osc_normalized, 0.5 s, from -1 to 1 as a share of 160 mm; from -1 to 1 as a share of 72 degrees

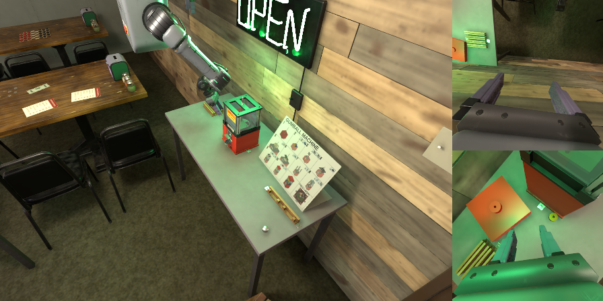R 344 -117 869, 40 -27 -88, -57 -82 -1, 48. L 395 506 1294, 0 0 -100, 0 100 0, 94. Base. Camera -184 -1399 1854, 29 66 -70, 91 -41 0

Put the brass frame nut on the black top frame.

[-0.060, -0.257, -0.357, -0.108, -0.065, -0.562, -0.02, 0.000, 0.000, 0.000, 0.000, 0.000, 0.000, -1.00, 0.000, 0.000, 0.000]
